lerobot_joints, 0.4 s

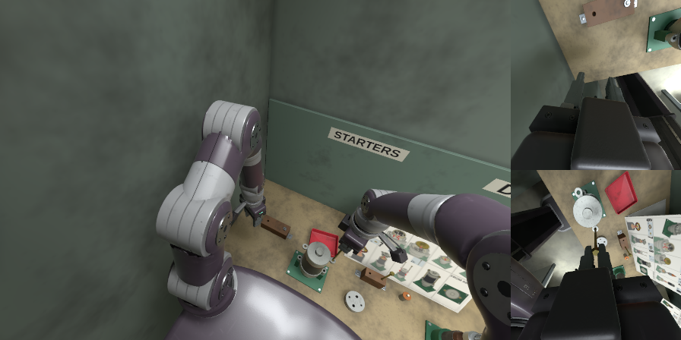R joints -22 -8 41 108 0 38 -54, 336 -80 343, 2 1 -100, 97 -24 2, 12. L joints 8 15 39 114 0 12 -34, 337 231 222, -1 0 -100, -43 -90 0, 42. Torso joints 912. Base. Camera 10 39 935, 57 32 -75, 48 -88 0
{"right_j1.pos": -21.7, "right_j2.pos": -7.6, "right_j3.pos": 40.8, "right_j4.pos": 108.2, "right_j5.pos": -0.1, "right_j6.pos": 37.5, "right_j7.pos": -54.3, "right_grip.pos": 13, "left_j1.pos": 8.5, "left_j2.pos": 15.4, "left_j3.pos": 38.5, "left_j4.pos": 114.3, "left_j5.pos": -0.2, "left_j6.pos": 12.1, "left_j7.pos": -33.8, "left_grip.pos": 44, "t1.pos": 912.0, "forward.pos": 0.0, "left.pos": 0.0, "turn_left.pos": 0.0}

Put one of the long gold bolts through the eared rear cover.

{"right_j1.pos": -21.8, "right_j2.pos": -6.3, "right_j3.pos": 42.1, "right_j4.pos": 108.0, "right_j5.pos": -0.1, "right_j6.pos": 35.2, "right_j7.pos": -54.2, "right_grip.pos": 0, "left_j1.pos": 8.5, "left_j2.pos": 15.4, "left_j3.pos": 38.5, "left_j4.pos": 114.3, "left_j5.pos": -0.2, "left_j6.pos": 12.2, "left_j7.pos": -33.8, "left_grip.pos": 44, "t1.pos": 911.9, "forward.pos": 0.1, "left.pos": 0.0, "turn_left.pos": 0.0}
